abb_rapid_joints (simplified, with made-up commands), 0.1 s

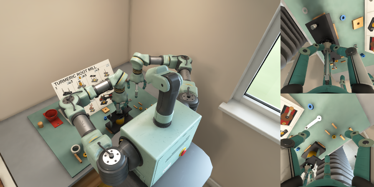R joints 89 57 -85 112 -128 115 0, 454 -302 161, 0 0 -100, -96 -27 0, 102, tips 0 -59 147, 51 30 147, -51 30 146. L joints 85 -3 -83 96 -136 121 65, 401 -110 153, 0 0 -100, 99 14 0, 18, tips 0 17 146, 15 -9 147, -15 -8 146. Torso joints 379. Base. Camera -207 390 986, 50 -56 -67, -70 -71 6
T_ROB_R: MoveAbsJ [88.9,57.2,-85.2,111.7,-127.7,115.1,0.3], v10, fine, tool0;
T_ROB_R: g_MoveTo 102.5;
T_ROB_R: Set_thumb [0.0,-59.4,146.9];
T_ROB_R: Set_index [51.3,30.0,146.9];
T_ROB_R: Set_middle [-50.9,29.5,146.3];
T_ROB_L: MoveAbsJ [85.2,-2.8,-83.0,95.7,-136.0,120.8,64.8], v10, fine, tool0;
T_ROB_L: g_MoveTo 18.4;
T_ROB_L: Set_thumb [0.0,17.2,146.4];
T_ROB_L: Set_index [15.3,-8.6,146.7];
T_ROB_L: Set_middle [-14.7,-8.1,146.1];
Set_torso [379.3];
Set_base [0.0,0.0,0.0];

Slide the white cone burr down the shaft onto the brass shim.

T_ROB_R: g_MoveTo 97.2;
T_ROB_R: Set_thumb [0.0,-56.4,146.9];
T_ROB_R: Set_index [48.3,28.0,146.9];
T_ROB_R: Set_middle [-46.9,26.5,147.3];
T_ROB_L: MoveAbsJ [85.1,-2.8,-83.0,95.7,-136.1,120.8,64.8], v10, fine, tool0;
T_ROB_L: g_MoveTo 3.6;
T_ROB_L: Set_thumb [0.0,10.2,143.4];
T_ROB_L: Set_index [5.3,-2.6,141.7];
T_ROB_L: Set_middle [-5.8,-3.1,142.1];
